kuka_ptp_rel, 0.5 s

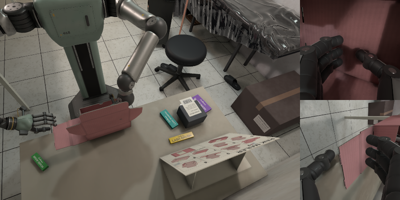R joints 87 71 -109 98 -42 41 36, 483 -266 33, 0 78 -63, 1 63 78, 54, tips 0 -36 144, 23 36 147, 0 35 146, -23 35 147. L joints 101 19 -120 82 -48 31 70, 561 21 26, -16 -36 -92, -3 93 -36, 21, tips 0 19 143, 23 -20 147, 0 -20 147, -23 -20 147. Torso joints 656. Base. Camera 1057 -25 898, -51 28 -81, 39 92 7

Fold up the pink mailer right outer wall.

R: PTP_REL {A1 -0.34, A2 -1.81, A3 -2.37, A4 1.60, A5 5.18, A6 -2.30, A7 2.95}
R: GRIP(62.0)
R: SET_ring({ring_x 0.0, ring_y -1.2, ring_z 0.0})
L: PTP_REL {A1 0.04, A2 -0.04, A3 0.01, A4 -0.03, A5 -0.04, A6 0.05, A7 0.02}
L: GRIP(49.6)
